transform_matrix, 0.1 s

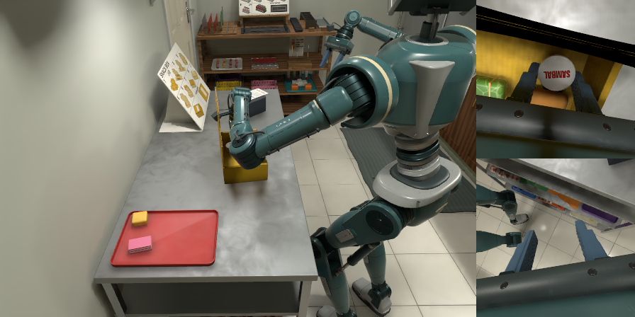R 505 -193 1019, -3 56 -83, 100 3 -2, 55. L 472 327 837, 8 15 -99, 88 -47 0, 46. Base. Camera -419 884 1533, 68 -44 -58, -56 -83 -4
right matrix: -0.015 0.999 -0.031 0.505 0.826 0.030 0.563 -0.193 0.563 -0.017 -0.826 1.019; gripper: 0.055
left matrix: 0.462 0.883 0.081 0.472 0.870 -0.469 0.150 0.327 0.170 0.001 -0.985 0.837; gripper: 0.046
base: 0.000 0.000 0.000

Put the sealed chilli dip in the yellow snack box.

left matrix: 0.462 0.883 0.080 0.472 0.870 -0.469 0.150 0.327 0.170 0.000 -0.985 0.822; gripper: 0.057
